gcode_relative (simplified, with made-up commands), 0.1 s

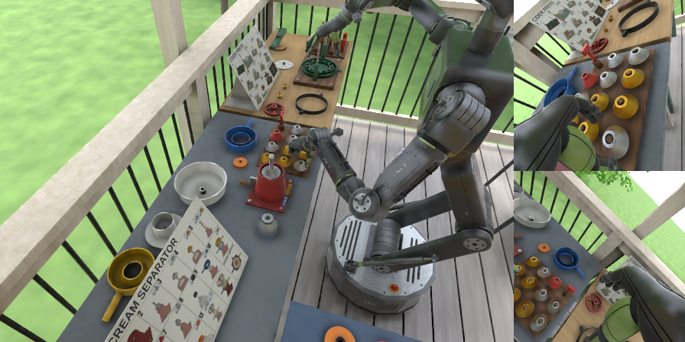R 478 -178 391, -1 0 -100, 96 26 -1, 96, tips 15 -12 123, 21 106 124, 4 106 125, -13 107 122, -28 104 102. L 453 84 73, 0 -1 -100, -76 65 -1, 64, tips 15 -7 125, 24 -86 125, 6 -87 125, -10 -40 66, -21 -39 59. Base. Camera 248 1006 964, 28 -64 -72, -92 -39 -1

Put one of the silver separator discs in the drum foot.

T2 G91 G1 X0.1 Y0.3 Z-6.2 A-0.3 B-0.3 C0.0 S64.7
